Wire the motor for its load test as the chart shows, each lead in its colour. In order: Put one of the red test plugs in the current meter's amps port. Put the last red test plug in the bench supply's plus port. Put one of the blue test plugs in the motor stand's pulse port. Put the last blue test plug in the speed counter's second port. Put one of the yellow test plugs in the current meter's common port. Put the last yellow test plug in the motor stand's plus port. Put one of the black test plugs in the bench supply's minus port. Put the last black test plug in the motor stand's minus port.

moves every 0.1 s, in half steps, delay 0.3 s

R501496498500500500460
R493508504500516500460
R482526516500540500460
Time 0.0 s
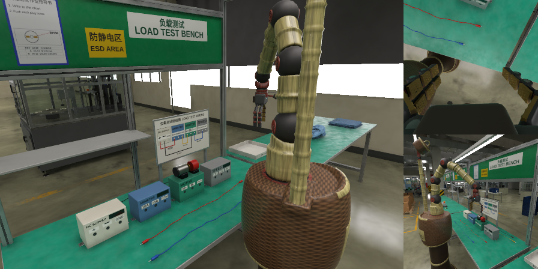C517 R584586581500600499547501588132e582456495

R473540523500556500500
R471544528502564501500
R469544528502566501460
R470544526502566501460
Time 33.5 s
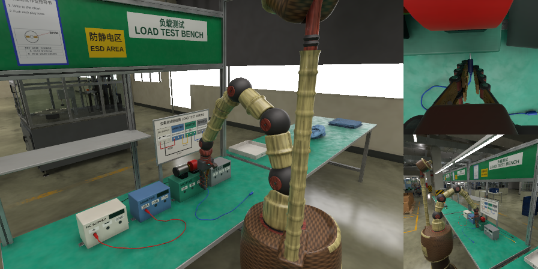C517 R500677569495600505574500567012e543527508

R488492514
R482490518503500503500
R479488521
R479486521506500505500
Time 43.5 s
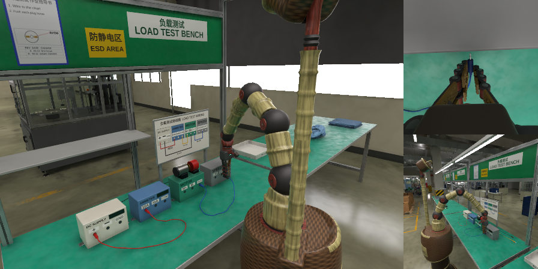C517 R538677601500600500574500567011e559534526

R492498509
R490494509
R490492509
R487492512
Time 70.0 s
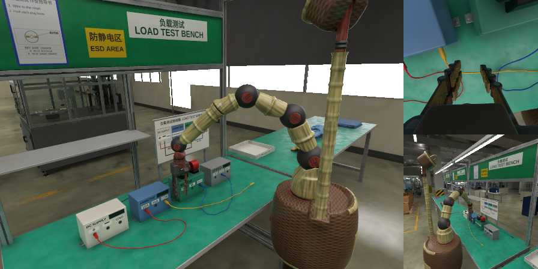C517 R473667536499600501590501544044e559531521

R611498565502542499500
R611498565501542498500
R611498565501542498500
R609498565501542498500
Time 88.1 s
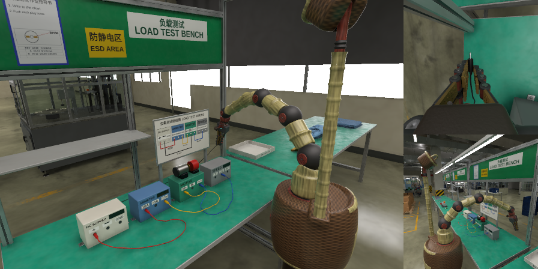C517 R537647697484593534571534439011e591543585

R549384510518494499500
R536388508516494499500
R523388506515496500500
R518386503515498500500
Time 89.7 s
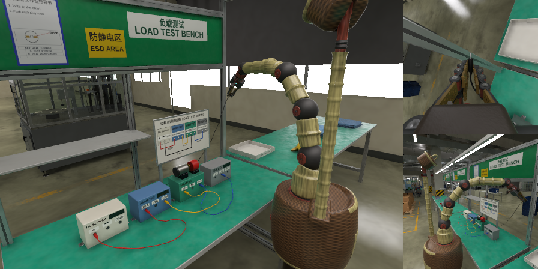C517 R555552704476568569578556471011e610512557

R504382501515498502500
R504384499515498502500
R504394499515496502500
R502406499513496502500
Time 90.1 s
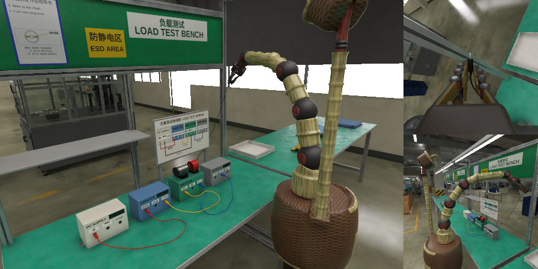C517 R556528705473561575577560479011e611511557

R502418499517498501500
R500430500521498500500
R499432498523496501500
R501432496523496501500
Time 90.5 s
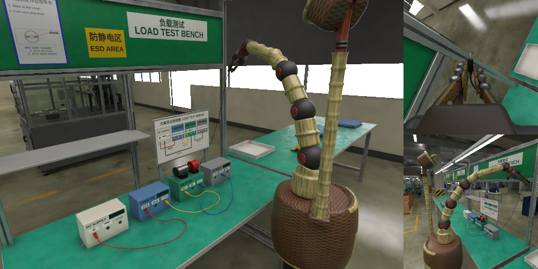C517 R556510706471554579577562486011e610511558

R501432498523498499500
R500434500525498499500
R498434501525496501500
R498434499523496501500
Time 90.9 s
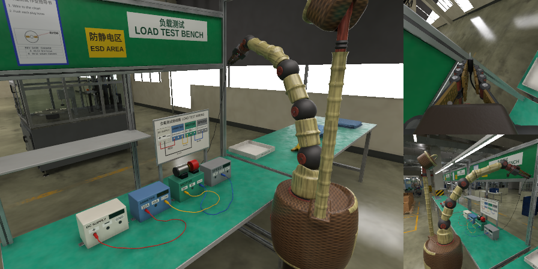C517 R556495706469539587578563499011e611509555

R499434496523498501500
R499434498523498501500
R499442498521498502500
R499452498517498501500
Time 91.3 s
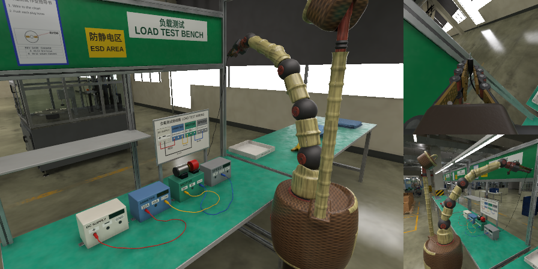C517 R555481707467524591577562511011e612509554

R501470496511498501500
hold
R503494495
hold
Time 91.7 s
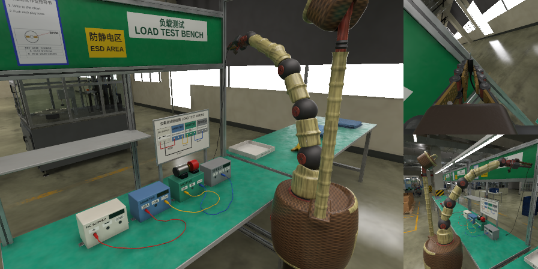C517 R555473708466513593577561520011e612509554

hold
hold
hold
hold
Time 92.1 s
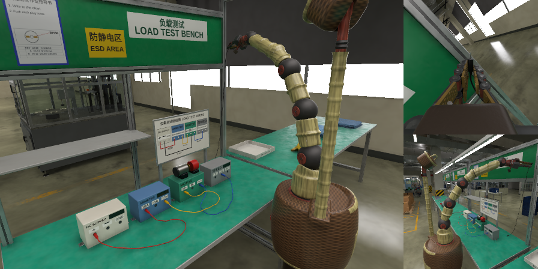C517 R555472708466512593576561520011e612508554

hold
hold
hold
hold
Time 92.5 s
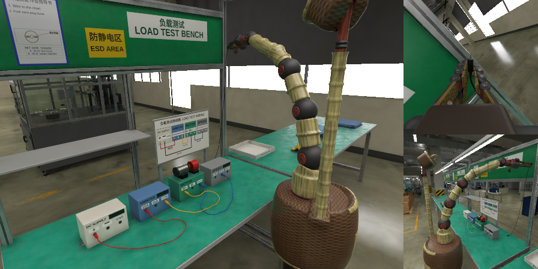C517 R555472708466512593576561520011e612508554

hold
hold
R523496472494500495500
R547496448491502490500
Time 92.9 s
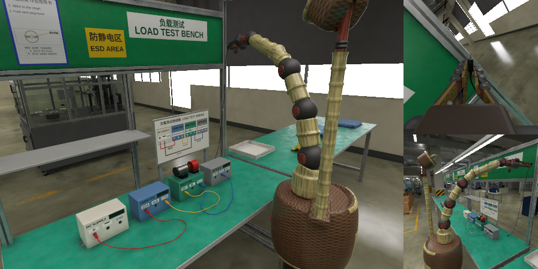C517 R555472708466512593576561520011e612508554

R576492419485502486500
R589494406480502481500
R592496403477502478500
R591500408477502478500
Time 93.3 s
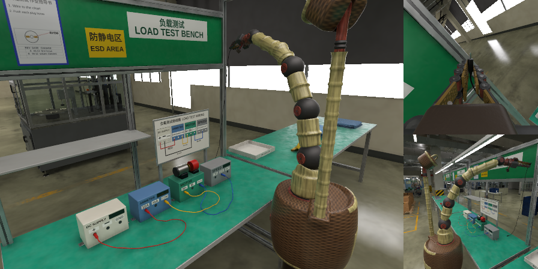C517 R563472699467519593580558516011e617504544

R590504410477504478500
R591500408479504477500
R593498405479504477500
R594496403479504477500
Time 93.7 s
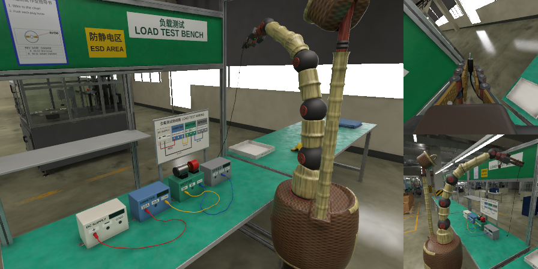C517 R583472679472538589588547508011e624499530

R595498405479504477500
R595498405479504477500
R593498405479504477500
R593498405479504477500
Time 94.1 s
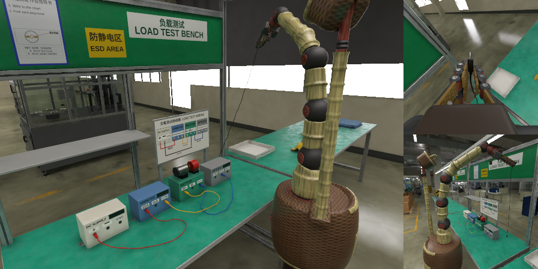C517 R602472660481553583595533501011e628497518

R595496405479504477500
R595496405480504475500
R595496405480504475500
R592502403480504475500
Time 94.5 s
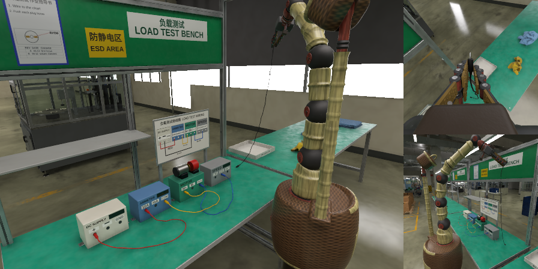C517 R619472642491565576598519496011e629496512

R584522406478502475500
R567546411476500476500
R526578434475496485500
R488606462475492495500
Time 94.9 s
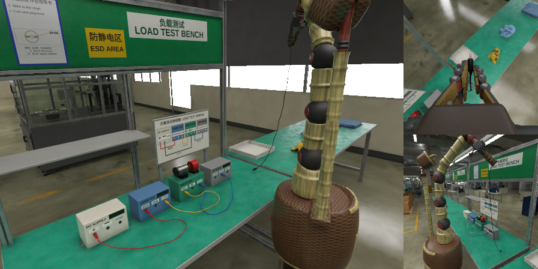C517 R641474620505576565600499494011e629496502

R462620484479488500500
R454620493480488504500
R452616494482490503500
R452616494482490503500
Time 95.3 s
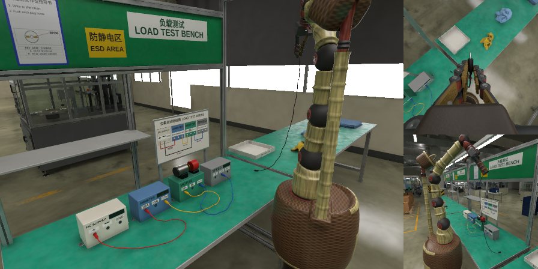C517 R640495610507585553600492500011e628498490

R452616492482488503500
R452616492482488503500
R452616494482488503500
R452616492482488503500
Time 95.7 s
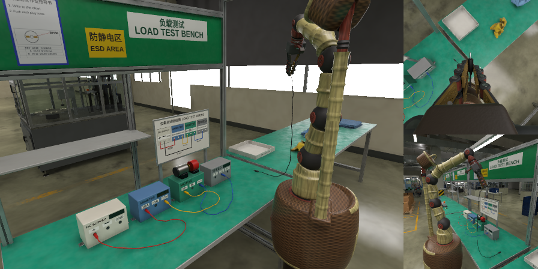C517 R630520609502591542599494508011e630499484

R451614490482490501500
R448612486484490501500
R444610479484488501500
R440608474482488501500
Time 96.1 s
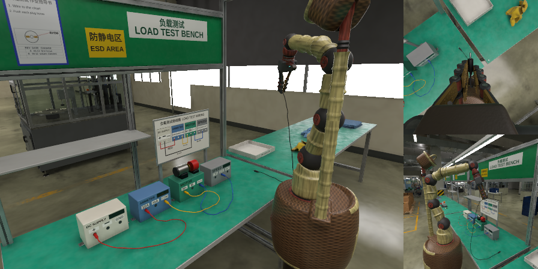C517 R620542608499595531599496516011e631500484

R439606470482488501500
R436604469484488501500
R435598463485488500500
R433594458489488499500
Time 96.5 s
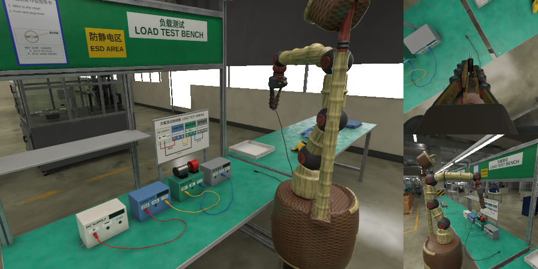C517 R605569603498599517597498525011e634501489

R429592452494486500500
R426588449496486501500
R423584446497486503500
R423580444497486503500
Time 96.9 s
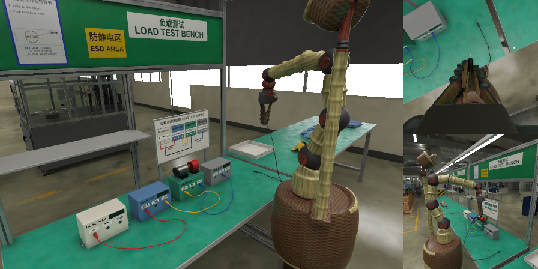C517 R593588596499600509594498533011e635501493

R420576441496486501500
R418572437494486502500
R417568433494488502500
R417566431497488503500
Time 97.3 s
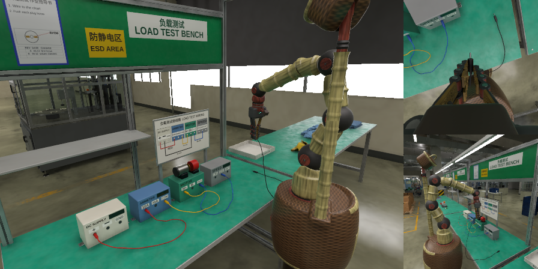C517 R574609582499600507590498544011e635502500

R417564431497486503500
R417564431496486501500
R415562432494488502500
R412560430494488502500
